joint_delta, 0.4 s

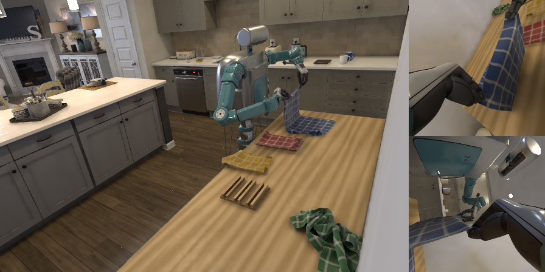R joints 9 47 -7 119 135 -62 -112, 363 -138 1099, 41 82 -40, -50 57 65, 0, tips 14 37 126, 17 49 125, 5 48 126. L joints 90 60 -73 143 70 -75 50, 366 150 1101, 0 0 -100, -83 56 0, 0, tips 15 -38 125, 20 -48 125, 5 -47 125. Torso joints 355. Base. Camera 883 -1659 1616, -56 71 -43, 81 57 -11

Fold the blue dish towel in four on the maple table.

R502502499498499502504500t504527489i503486494m500491496 L499497499495499501497501t502476490i500513494m500508496
